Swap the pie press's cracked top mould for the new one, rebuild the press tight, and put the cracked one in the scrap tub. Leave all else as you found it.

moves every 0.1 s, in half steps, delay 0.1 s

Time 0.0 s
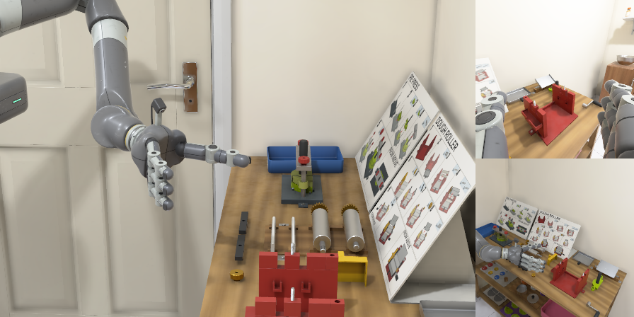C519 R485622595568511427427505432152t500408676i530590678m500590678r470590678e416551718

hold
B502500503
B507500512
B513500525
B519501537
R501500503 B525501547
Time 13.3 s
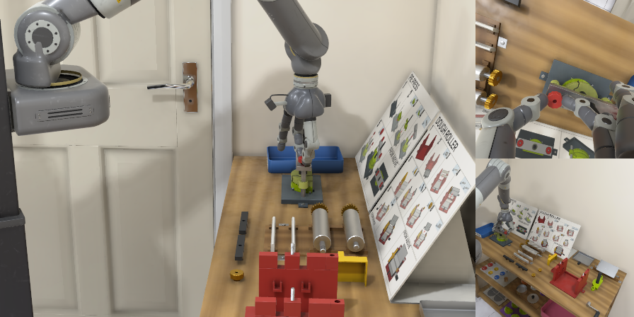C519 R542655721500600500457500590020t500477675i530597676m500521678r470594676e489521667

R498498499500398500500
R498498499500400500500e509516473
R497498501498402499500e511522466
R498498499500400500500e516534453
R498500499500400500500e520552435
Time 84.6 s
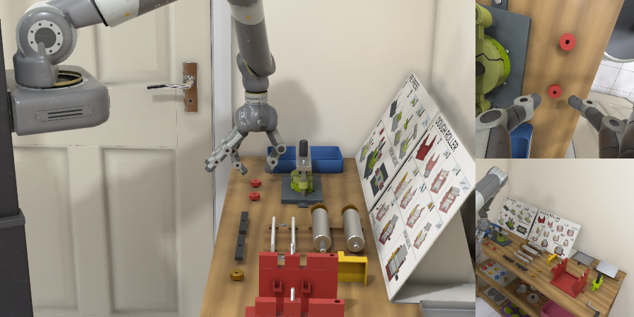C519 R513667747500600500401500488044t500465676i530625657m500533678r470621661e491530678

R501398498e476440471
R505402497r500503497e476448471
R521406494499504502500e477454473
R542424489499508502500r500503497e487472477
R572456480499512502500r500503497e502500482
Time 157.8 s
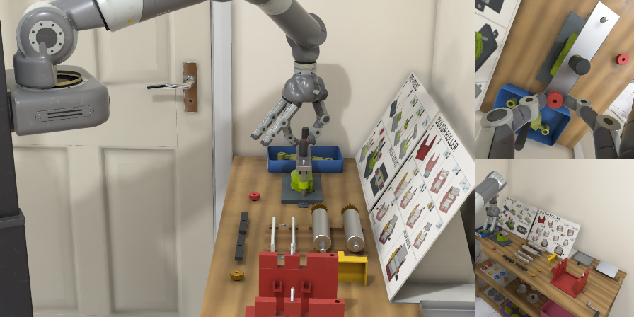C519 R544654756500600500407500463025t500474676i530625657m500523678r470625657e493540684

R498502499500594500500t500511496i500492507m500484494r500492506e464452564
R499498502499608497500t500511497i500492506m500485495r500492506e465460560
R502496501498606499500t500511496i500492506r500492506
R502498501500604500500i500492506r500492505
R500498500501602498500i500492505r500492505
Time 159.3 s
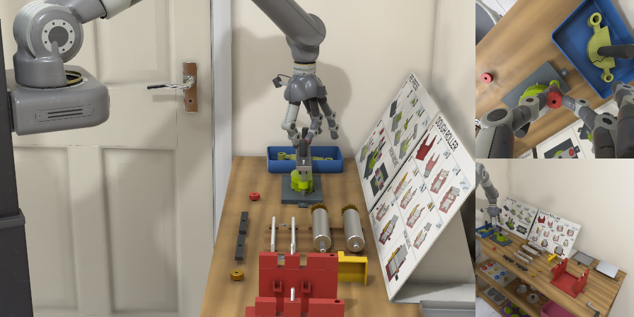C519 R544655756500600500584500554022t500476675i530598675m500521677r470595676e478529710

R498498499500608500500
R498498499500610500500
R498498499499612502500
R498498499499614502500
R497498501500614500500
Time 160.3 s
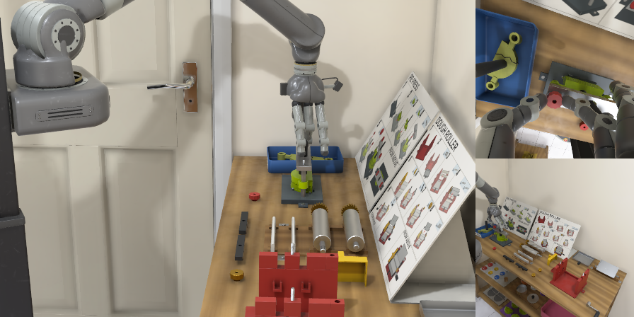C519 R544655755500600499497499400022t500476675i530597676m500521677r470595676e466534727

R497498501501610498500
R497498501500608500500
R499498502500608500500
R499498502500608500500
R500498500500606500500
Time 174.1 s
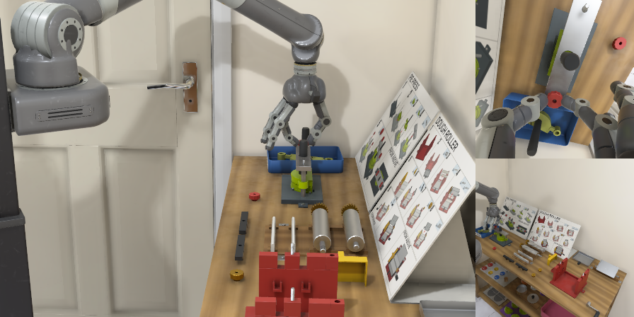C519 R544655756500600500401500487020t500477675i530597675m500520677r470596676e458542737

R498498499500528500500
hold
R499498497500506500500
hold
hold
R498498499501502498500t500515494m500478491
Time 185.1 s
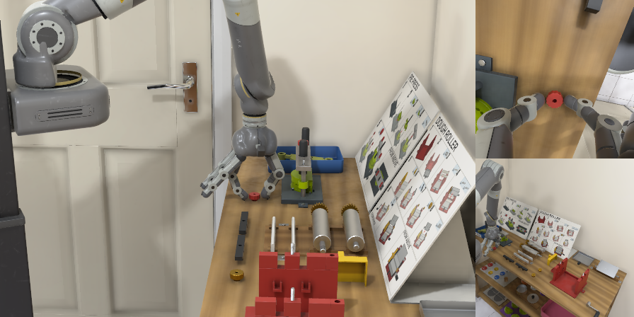C519 R511680723500600500401500490027t500473676i530625657m500523678r470624658e488524681

Rt500502500m500496499
Rt500505498i500496504m500490496r500498501
Rt500509497i500493506m500483494r500494505
Rt500511496i500493506m500482493r500491507
R500490500t500511496i500492506r500493506
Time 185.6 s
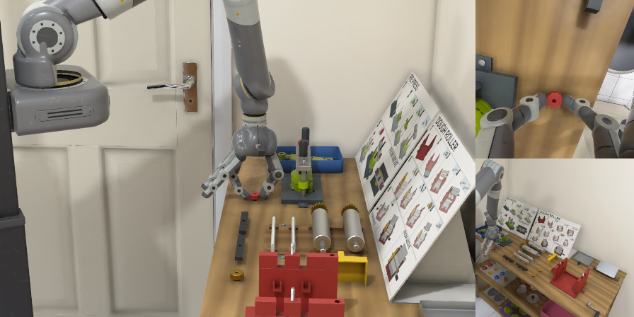C519 R511680723500600500401500490022t500475676i530620661m500520678r470617664e488524681

R500466500t500512496i500492506r500495504
R500438500i500492506r500497502
R500414500i500492505
R500400500i500492505r500498501
R501394498i500493504
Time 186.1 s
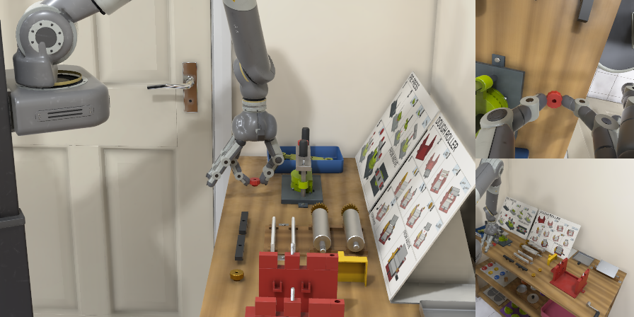C519 R512665723501600500401501490021t500475675i530608670m500520678r470607671e481511675

R513400498499496502500i500492504
R541414497499490502500
R570438494499484502500i500494503
R594470491499478502500i500494503
R602496490499474502500
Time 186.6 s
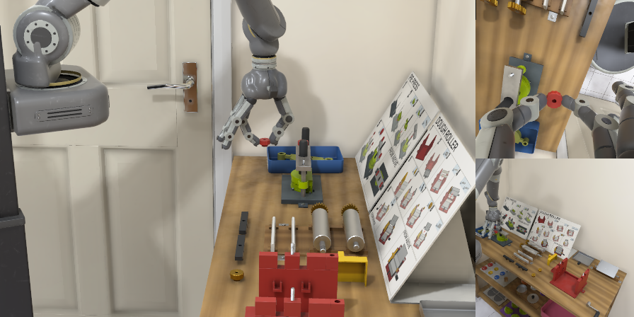C519 R522642722500600500402500480021t500476675i530599675m500520678r470603673e478506666

R602512490500476500500
R580524493501482498500
R541538497501490498500
R511538499
R500522500
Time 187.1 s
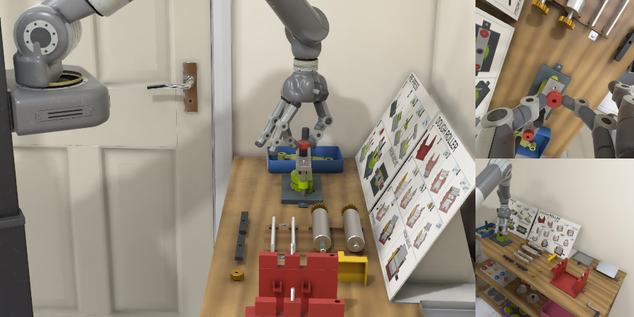C519 R542648720499600500407499464021t500476675i530595676m500520678r470603673e487519665

R499504502
hold
R500500500
R499506497
R499514497
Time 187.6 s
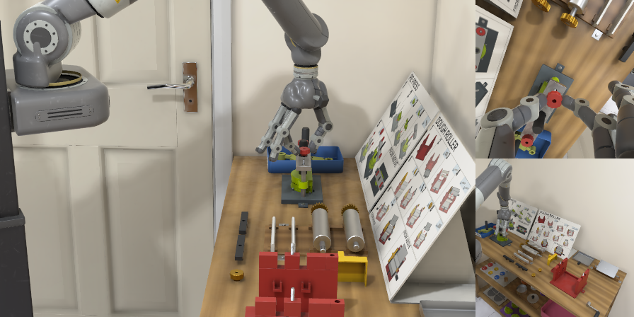C519 R542649721500600500407500464021t500476675i530595676m500520678r470603673e487519666

R501520498
R500518500
R500512500
R500510500
R500508500
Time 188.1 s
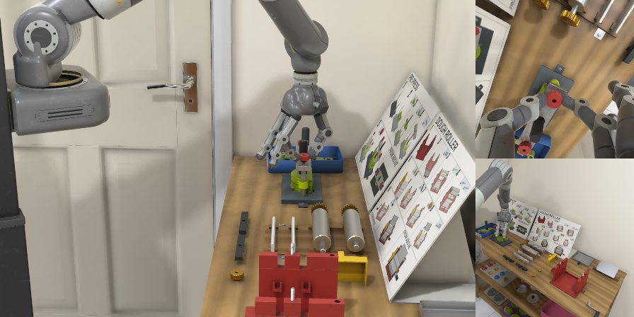C519 R542654721500600500407500464021t500476675i530595676m500520678r470603673e489522666

R500506500
hold
hold
R501502498500518500500
R501502498500542500500
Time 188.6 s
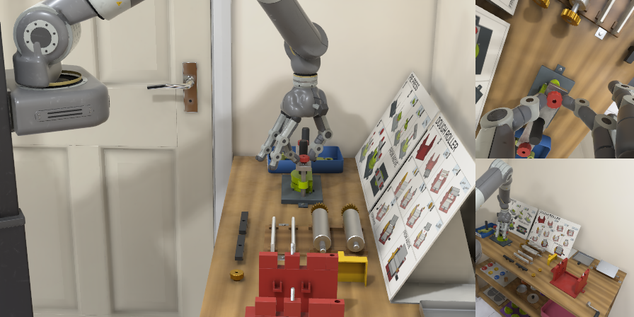C519 R542654721500600500405500470021t500476675i530595676m500520678r470603673e489522667

R501502498500572500500
R501502498500594500500
R499502497500604500500
R499502497499608502500
R499502497499610502500
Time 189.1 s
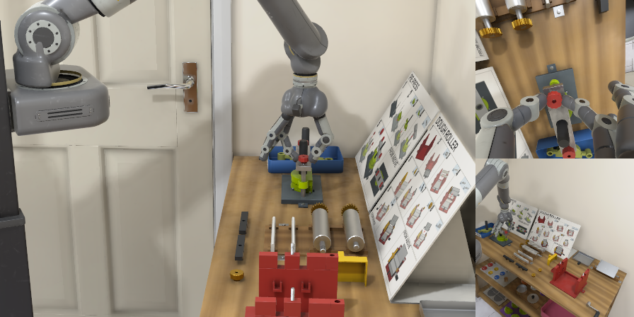C519 R542655721500600500415500552021t500476675i530595676m500520678r470603673e486519674

R499502497498610499500
R499502497498610499500
R499502497500610500500
R499502497500610500500
R498502499500612500500
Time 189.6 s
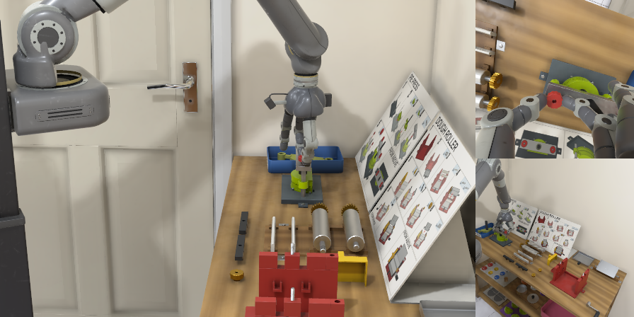C519 R542655721501600500504500600021t500476675i530595676m500521678r470603673e482516683

R497502501500612500500
R498502499500610500500
R498502499500610500500
R497502501500612500500
R497502501500612500500
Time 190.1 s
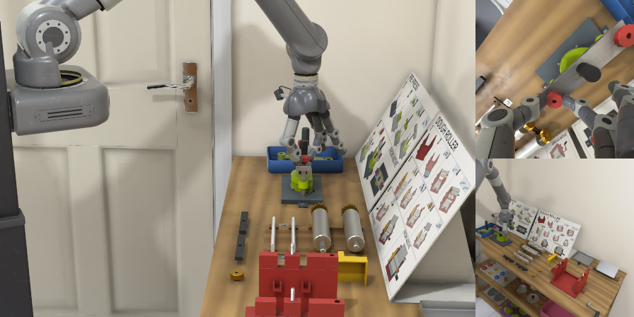C519 R542655721500600500590500544021t500476675i530595676m500521678r470603673e478515694

R497502501500610500500
R497502501500610500500
R497502501500610500500
R500502500500608500500
R500502500500610500500
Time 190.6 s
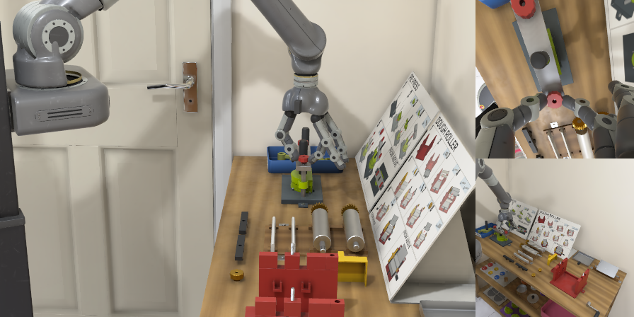C519 R542655720500600500582500443021t500476675i530595676m500521678r470603673e473517705

R500502500501610498500
R500502500501610498500
R500502500500610500500
R500502500500610500500
R500502500500610500500
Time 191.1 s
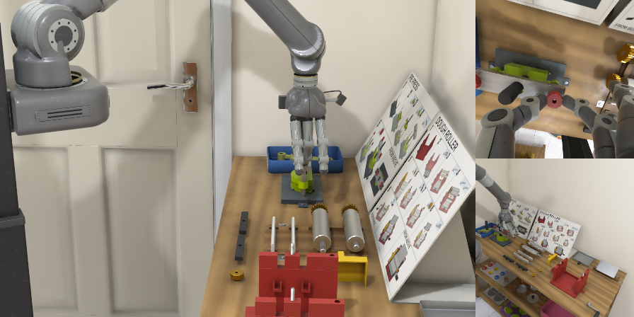C519 R542655720500600500490500401021t500476675i530595676m500521678r470603673e467521716

R501502498500610500500
R501502498500610500500
R501502498498610499500
R501502498498610499500
R501502498500610500500
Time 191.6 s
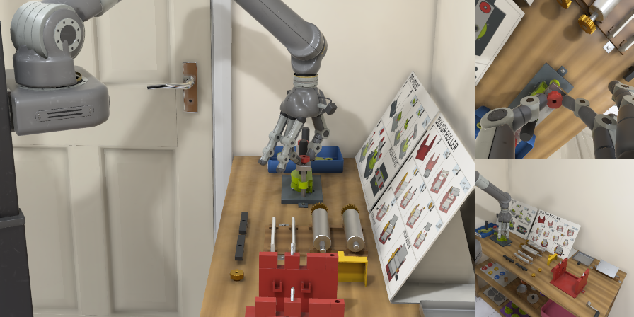C519 R542655721500600500408500461021t500476675i530595676m500521678r470603673e462529728

R499502497500608500500
R499502497500606500500
R499502497500572500500
R499502497498526499500
hold
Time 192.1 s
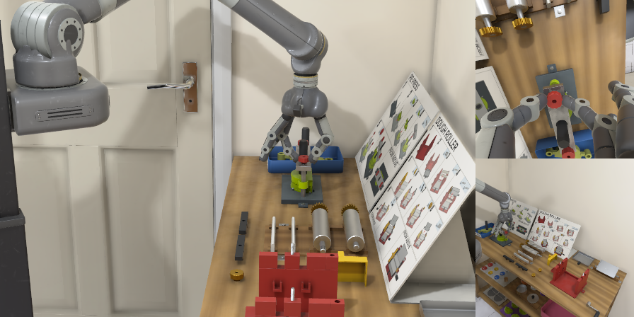C519 R542655721500600500406500534021t500476675i530595676m500521678r470603673e458536735

hold
Rt500507498m500490497r500503498
R499500497500494500500t500501500m500498500r500501500
R501500498500490500500t500499500m500501500
R501500498499480502500t500497500m500502500
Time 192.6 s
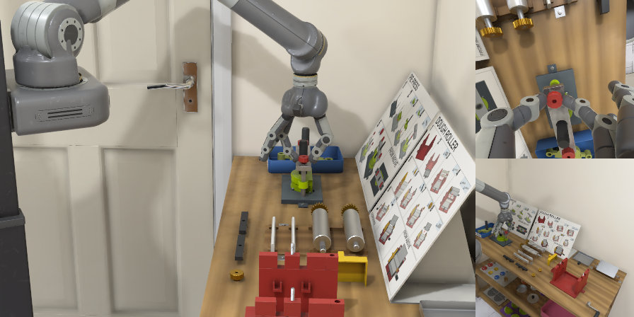C519 R542655721501600500405501531024t500475676i530595676m500522678r470603673e458536735

R499498497499444502500t500496500m500503500r500501500
R500496500500408500500
R500494500502392501500i500504498m500503500r500502499
R500494500502388501500i500515492r500509494
R502494501500388500500i500522487r500516489
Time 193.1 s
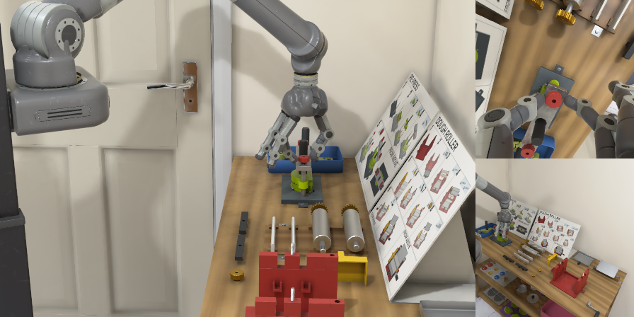C519 R542654720500600500413500450031t500471676i530600674m500526678r470606672e462527727

R500496500500388500500i500521486r500512492
R500498500500388500500i500514489
R501498498500388500500i500509493r500506495
R500498500500390500500i500506495r500508493
R498500499500390500500
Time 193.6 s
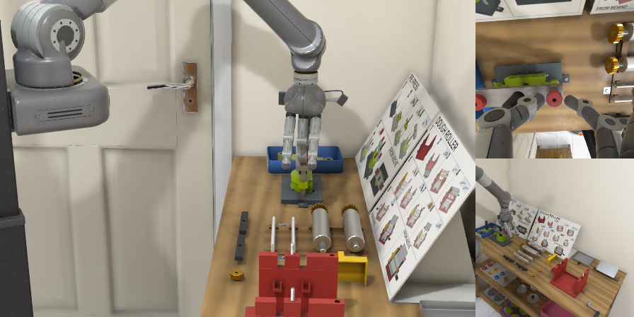C519 R542653720500600499504499400032t500471676i530624658m500526678r470621661e467519715

R500500500501390503500
R500498500501388503500i500503497
R501498498500390500500r500501499
R498500499500390500500
R500500500500390500500
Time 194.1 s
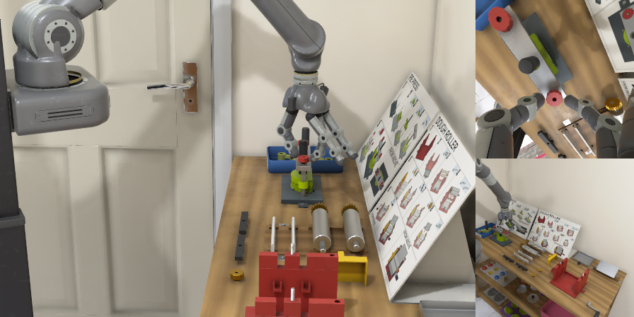C519 R542653721500600500590499457032t500471676i530622659m500526678r470624657e473515704

R500500500500390500500
R498500499499388502500
R500498500499388502500
R503498499501390503500
R501500498502390501500
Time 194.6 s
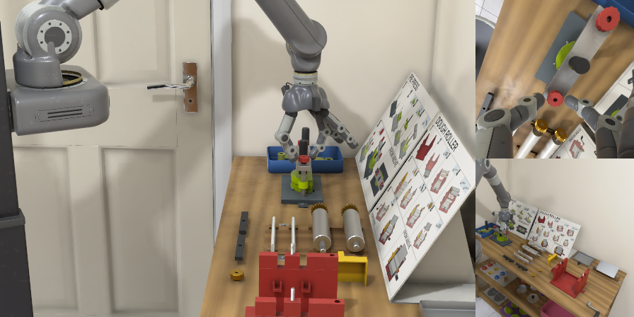C519 R542653721500600500580500560032t500471676i530622659m500526678r470625657e478514692

R498500499500390500500
R499500502500390500500
R500500500500390500500
R501500498500390500500
R500500500499390502500
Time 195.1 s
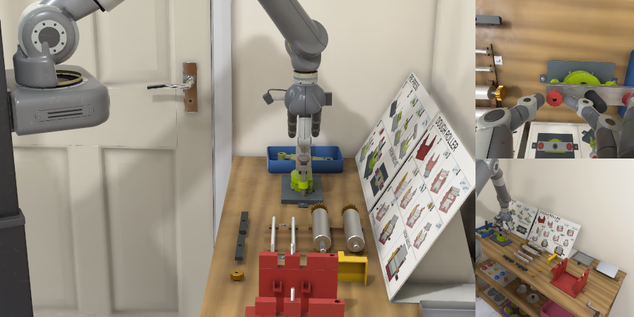C519 R542653720500600500485500599032t500471676i530622659m500526678r470625657e482515681

R500500500499390502500
R500502500500392500500
R500502500500394500500
R500504500500394500500
R500504500500394500500
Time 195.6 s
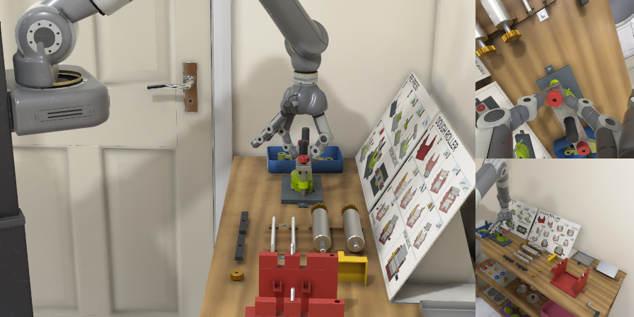C519 R542653721500600499407500536032t500471676i530622659m500526678r470625657e486519672

R498506499502392501500e521530444
R498506499501392503500e532552418
R503502497500430500500e524544436
R504500499501474498500
hold
